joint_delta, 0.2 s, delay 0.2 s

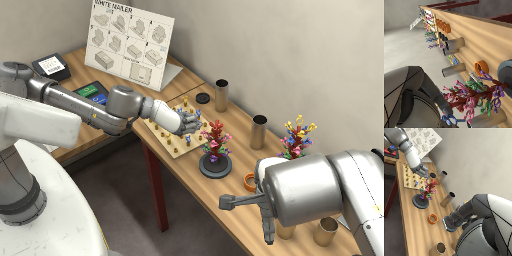R joints 80 96 -49 133 -71 64 -161, 387 -196 389, 0 0 -100, 71 70 0, 104, tips 9 -10 133, 25 112 135, 7 113 135, -11 113 131. L joints 24 76 -51 137 6 -25 -14, 559 212 198, 90 -3 -44, 5 100 5, 7, tips 16 -34 134, 17 -66 136, 7 -48 70, -11 -45 62. Torso joints 722. Base. Camera 69 -405 960, 43 56 -71, 77 -64 -3

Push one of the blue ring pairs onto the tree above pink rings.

R500499500500499501500500t500500500i500500500r500500500 L444412525505401502481493t500492498i501508498m500501500r500500500 B500500500
